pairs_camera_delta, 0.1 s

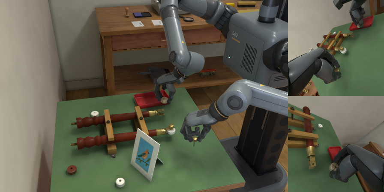R 86 10 1182, -1 84 55, -84 -30 45, 24, tips 17 23 124, 25 64 125, 6 63 125, -14 43 56. L 175 140 943, 0 84 55, 94 18 -27, 11, tips 17 -33 123, 25 -61 125, 6 -60 124, -14 -43 56. Base. Camera 1422, 0 -83 -55

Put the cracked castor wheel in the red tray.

R: position x=-12 y=-10 z=+14 rotation rx=+0.0 ry=-7.5 rz=-5.0 grip=-14 thumb thumb_x=+2 thumb_y=+21 thumb_z=-5 index index_x=-1 index_y=-10 index_z=-3 middle middle_x=+0 middle_y=-11 middle_z=-4 ring ring_x=+0 ring_y=+0 ring_z=+0 | L: position x=+0 y=+0 z=+0 grip=-11 thumb thumb_x=+2 thumb_y=-10 thumb_z=-3 index index_x=-1 index_y=+7 index_z=-2 middle middle_x=+0 middle_y=+4 middle_z=-2 ring ring_x=+0 ring_y=+0 ring_z=+0 | base forward=+0 left=+0 turn_left=+0.0
